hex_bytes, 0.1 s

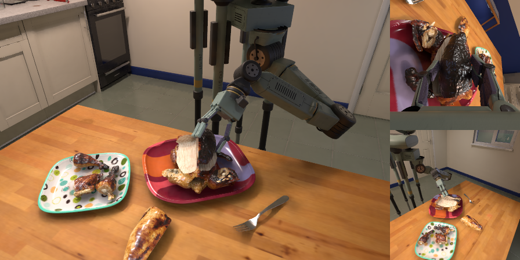R 40 472 677, -50 56 -66, -76 -64 3, 67. Camera 573, 0 54 84, 100 0 0

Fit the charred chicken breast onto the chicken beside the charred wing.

7FD7EE80D80080080084F
